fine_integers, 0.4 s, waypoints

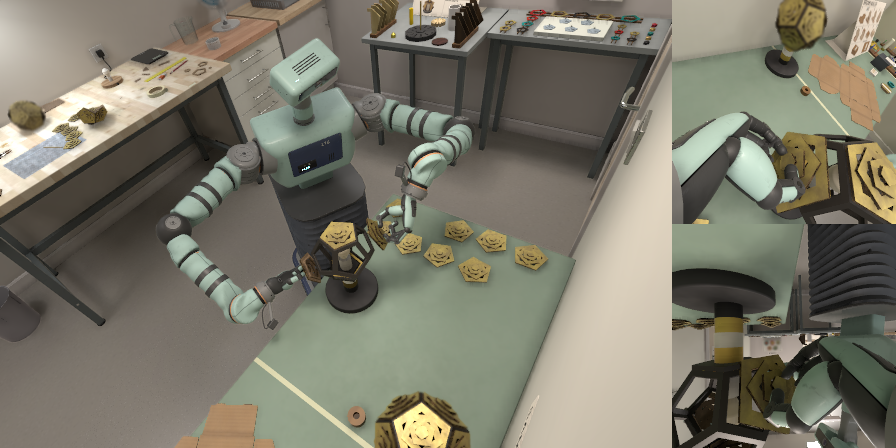R 518 -187 128, 27 85 45, -72 49 -50, 8, tips 14 24 90, 15 53 91, 5 37 56. L 583 7 228, -28 -85 -45, -84 -1 54, 7, tips 15 -24 91, 15 -52 91, 5 -37 56. Base. Camera 1139 -231 927, -67 16 -73, 39 91 -16
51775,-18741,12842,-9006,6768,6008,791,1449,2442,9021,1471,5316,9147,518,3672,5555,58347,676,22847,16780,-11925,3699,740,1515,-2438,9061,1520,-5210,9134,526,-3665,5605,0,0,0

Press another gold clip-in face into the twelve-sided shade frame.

51831,-18560,12975,-8939,6810,5951,0,1456,2733,8908,1529,5106,9046,516,3671,5634,58307,653,22860,16777,-11928,3699,0,1462,-2689,8960,1578,-4846,8964,524,-3666,5595,0,4,4
